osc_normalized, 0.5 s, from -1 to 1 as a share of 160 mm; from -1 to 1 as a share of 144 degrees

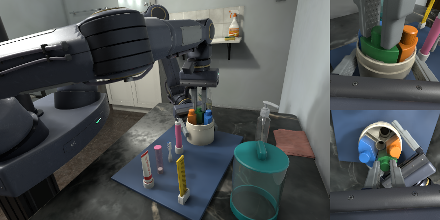R 510 122 112, 1 0 -100, -98 21 -1, 17. L 513 92 42, 42 -87 -26, -90 -43 0, 89. Base. Camera 526 -465 365, -20 89 -41, 98 18 -8

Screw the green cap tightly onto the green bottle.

[0.000, 0.000, 0.000, 0.000, 0.000, 0.000, 0.42, 0.000, 0.000, 0.000, 0.000, 0.000, 0.000, -0.47, 0.000, 0.000, 0.000]
